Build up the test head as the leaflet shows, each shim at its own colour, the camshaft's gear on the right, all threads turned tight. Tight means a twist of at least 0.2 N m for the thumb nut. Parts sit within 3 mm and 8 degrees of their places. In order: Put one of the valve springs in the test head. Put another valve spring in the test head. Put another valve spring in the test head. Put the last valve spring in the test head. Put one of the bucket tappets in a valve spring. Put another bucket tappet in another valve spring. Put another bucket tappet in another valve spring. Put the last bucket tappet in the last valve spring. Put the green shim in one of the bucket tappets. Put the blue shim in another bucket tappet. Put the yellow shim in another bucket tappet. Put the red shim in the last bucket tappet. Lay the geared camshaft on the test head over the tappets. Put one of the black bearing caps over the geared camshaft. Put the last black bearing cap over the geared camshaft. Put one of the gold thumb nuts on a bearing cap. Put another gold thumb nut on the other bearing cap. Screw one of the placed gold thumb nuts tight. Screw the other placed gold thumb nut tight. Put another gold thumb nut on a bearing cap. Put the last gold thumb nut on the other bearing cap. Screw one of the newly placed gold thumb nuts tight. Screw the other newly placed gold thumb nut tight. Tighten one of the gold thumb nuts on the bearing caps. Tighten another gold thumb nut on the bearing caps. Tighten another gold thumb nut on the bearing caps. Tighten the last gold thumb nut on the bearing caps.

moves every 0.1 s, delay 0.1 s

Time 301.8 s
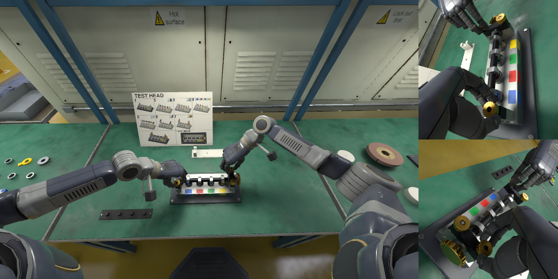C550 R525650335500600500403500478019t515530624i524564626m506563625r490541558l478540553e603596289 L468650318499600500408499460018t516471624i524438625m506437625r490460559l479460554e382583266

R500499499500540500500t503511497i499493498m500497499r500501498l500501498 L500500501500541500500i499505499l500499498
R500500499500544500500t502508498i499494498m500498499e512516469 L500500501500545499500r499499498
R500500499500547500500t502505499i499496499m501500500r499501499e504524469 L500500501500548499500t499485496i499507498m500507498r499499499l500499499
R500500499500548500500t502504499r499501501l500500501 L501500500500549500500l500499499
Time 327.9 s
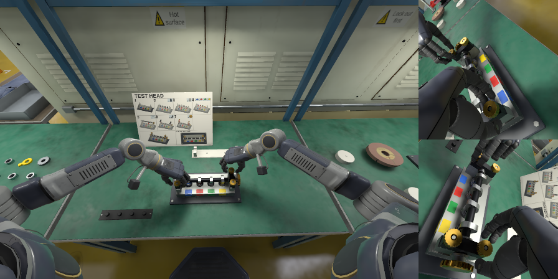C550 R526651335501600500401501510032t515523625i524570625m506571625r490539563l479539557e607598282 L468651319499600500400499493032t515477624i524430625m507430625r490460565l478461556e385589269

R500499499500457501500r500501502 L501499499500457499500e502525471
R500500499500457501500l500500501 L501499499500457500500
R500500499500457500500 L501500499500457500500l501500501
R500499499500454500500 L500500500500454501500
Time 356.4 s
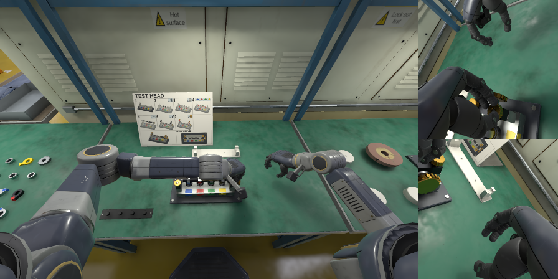C550 R572652336500600500447500585040t515520624i524574626m506574626r490540566l479539560e615608243 L526648322500600501418501442010t516465623i523442624m506439625r490459561l478460555e426591306

L499516499499532501500t500486495i499505498m500508496r500500499e494480506
L498516498500532501500t500484495i499506498m500508497e499482506
L498516498500532500500t499483494e503493503
L498516498500532500500t498482494i499507498m500509496
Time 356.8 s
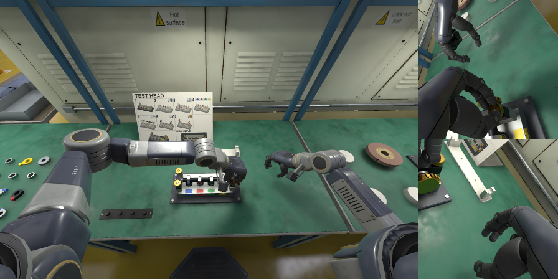C550 R572652336500600500447500585040t515520624i524574626m506574626r490540566l479539560e615607243 L526648322500600500401500485010t521466623i523442624m506441625r490459560l478460554e425581309

L499516497500531500500t496481494i499508498
L499516496500521500500t495480493m500508496
Lt493479492i499509497r500499499
Lt493478492m500507496l500499499
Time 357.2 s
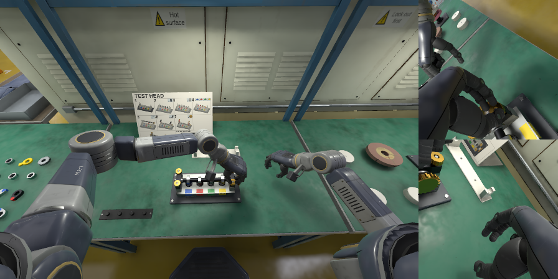C550 R572653336500600500447500585040t515520624i524574626m506574626r490540566l479539560e615607243 L526648322501600499401501513008t526466623i522442624m505443624r490459560l478460554e427584309

Lt493477491m500508495r500499498
L498514495t495477492i499510497
L498507495t495485495i500505498m500503497r500501501l501500501
L497498495t493497499i501498500m501497499r500500503l500500502
L495490495501500501500t490514501i501486501m501484501r500501506l501502505e495491501
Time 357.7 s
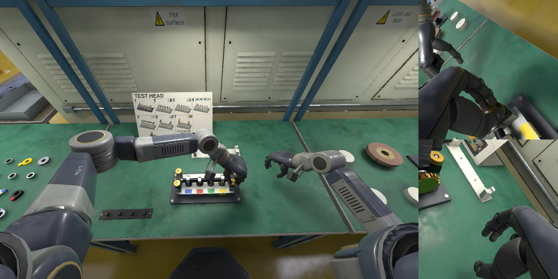C550 R571653335500600499447500585040t515520624i524574626m506574626r490540566l479539560e614607242 L525648322500600499401500513008t524464623i523440624m505441624r490458560l478459554e426584308

L491484495501498500500t490523501i501480501m501480501r500500504l500501503e489487500
L477484496501494500500m500482501e476489494
L463487497500490500500t498510500m500492500r500500502l500500502e463489487
L453490498500487500500i500498500e455488480
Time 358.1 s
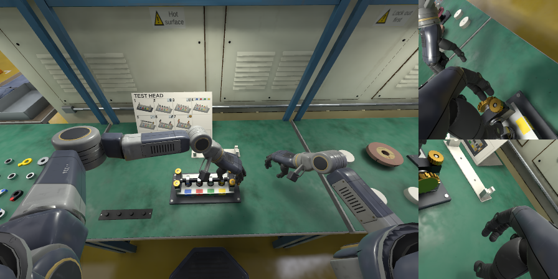C550 R571652335500600500447500585040t515520624i524574626m506574626r490540566l479539560e614607242 L516642320500600500400500504050t515486624i524421625m506421625r490459564l478460558e416578306

L448491499500485500500e451489473
L447493498500485500500r500501501e452490468
L447493497500485500500e454490463
L447493496500485500500e458489459
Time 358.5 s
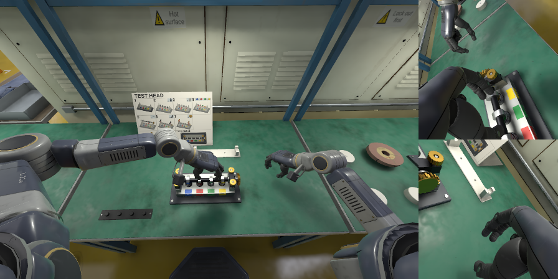C550 R572652335500600500447500585040t515520624i524574626m506574626r490540566l479539560e614607242 L494638319500600500402500482050t515486624i524421625m506421625r490460566l478461559e396573292

L447494497500485500500e463490456
L446495498499485501500e468492454
L446495498499485501500e472493451
L447495497500485500500e476492448
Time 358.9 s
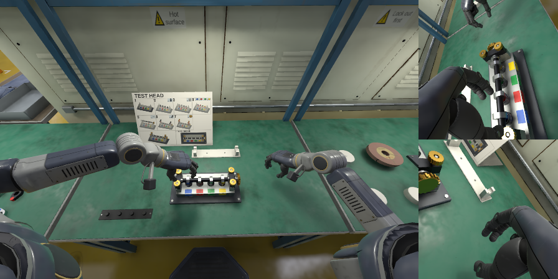C550 R572652335500600500447500585040t515520624i524574626m506574626r490540566l479539560e614607242 L471636319500600500408500460050t515486624i524421625m506421625r490460566l478461559e381570271

L447495497500485500500e481491448
L446495497500485501500e486493448
L447496497500485501500e490494449
L448496498500485500500e495496453
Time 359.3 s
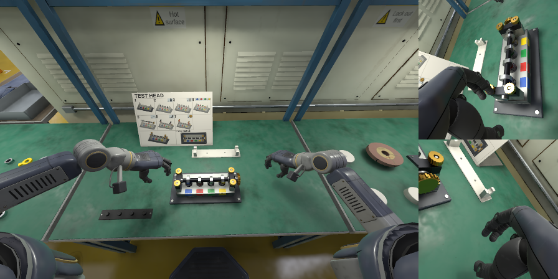C550 R572652335500600500447500585040t515520624i524574626m506574626r490540566l479539560e615607242 L448634317500600501420500440050t515486624i524421625m506421625r490460566l478461559e375567247

L451496498499486500500e498496459
L461497498499489500500e500497470
L473498499500492501500e501498482
L487499500e500497492
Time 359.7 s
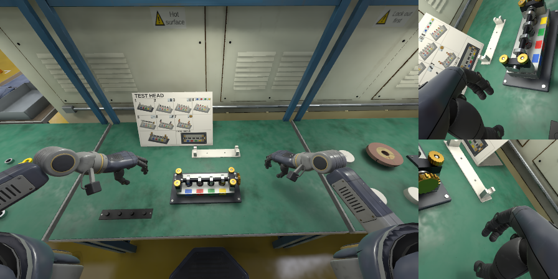C550 R572652335500600500447500585040t515520624i524574626m506574626r490540566l479539560e615607243 L431632317500600500432500427050t515486624i524421625m506421625r490460566l478461559e375565233

L496499499
L500500499500500500500
L501500499
hold
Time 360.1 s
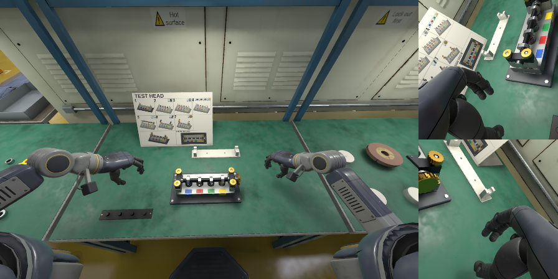C550 R572653335500600500447500585040t515520624i524574626m506574626r490540566l479539560e614607242 L429633317500600500432500426050t515486624i524421625m506421625r490460566l478461559e375565232

hold
hold
hold
hold
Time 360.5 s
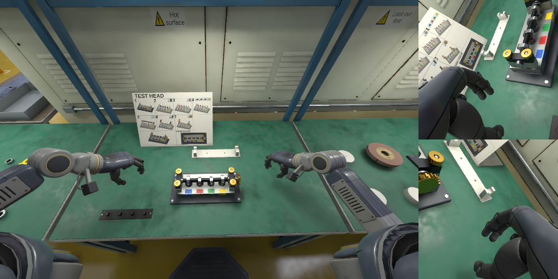C550 R572653335500600500447500585040t515520624i524574626m506574626r490540566l479539560e614607242 L430633317500600500432500426050t515486624i524421625m506421625r490460566l478461559e375565232

hold
hold
hold
hold
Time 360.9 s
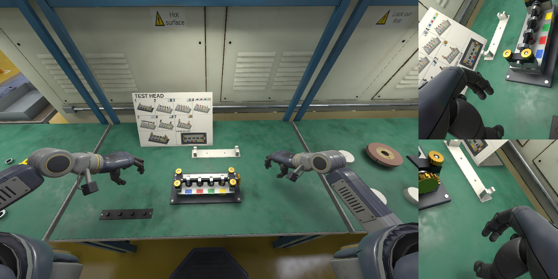C550 R572653335500600500447500585040t515520624i524574626m506574626r490540566l479539560e614607242 L430633317500600500432500426050t515486624i524421625m506421625r490460566l478461559e375565232

done
